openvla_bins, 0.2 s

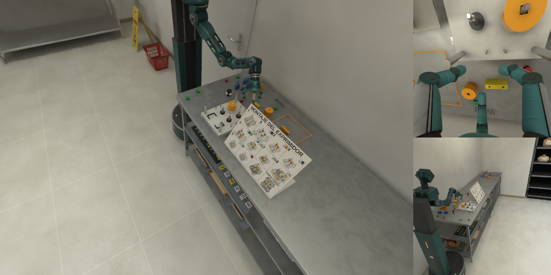R 303 -243 1333, 5 72 70, 8 -70 71, 70, tips 0 -43 152, 38 22 153, -37 21 153. Base. Camera 1005, 3 -61 -79

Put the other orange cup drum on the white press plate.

149 129 128 121 112 108 120 128 128 128 128 128 128 128 128 128 128 128 128
